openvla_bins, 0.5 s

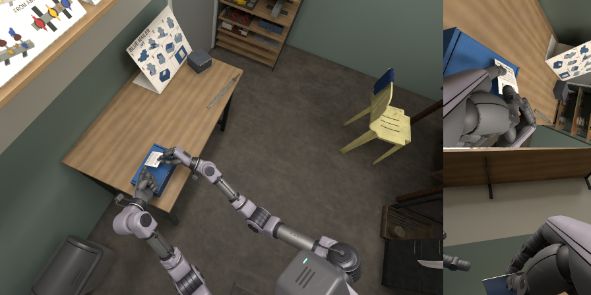R -278 55 1017, -97 22 12, -25 -90 -37, 0, tips 15 40 124, 21 51 125, 5 44 66, -12 42 59, -27 39 53. L -262 96 902, 64 -72 27, 50 13 -85, 0, tips 31 -83 87, 30 -143 97, 5 -40 64, -11 -38 59, -27 -36 54. Base. Camera 1940, 10 -42 -90

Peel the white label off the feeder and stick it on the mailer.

127 132 137 128 128 128 1 128 128 128 128 128 128 128 128 128 128 128 128 128 128 128 120 100 163 120 135 128 0 128 128 128 128 128 128 128 128 128 128 128 128 128 128 128 128 128 128
